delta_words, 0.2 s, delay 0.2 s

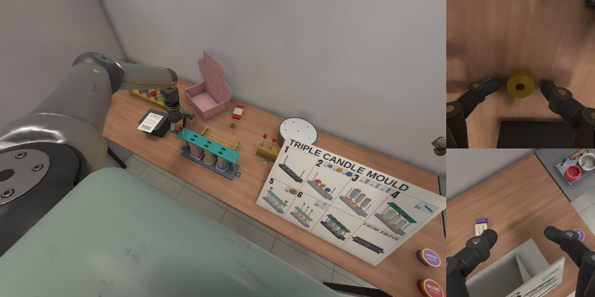R 593 400 227, 52 81 27, 52 -6 -85, 52, tips 0 -36 145, 23 103 129, 0 34 146, -23 103 129. L -223 733 616, 1 100 0, -41 1 -91, 44, tips 0 32 145, 23 -102 129, 0 -30 147, -23 -102 129. Base. Head 29 56. Camera 1533, 0 83 55, 100 0 0

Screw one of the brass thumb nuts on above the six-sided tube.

R right 0 open 1t500500500i500499500m500500500r500499500 L right 2 away 1 close 4t500497500i500500500m500504500r500500500 B500500500 E500500
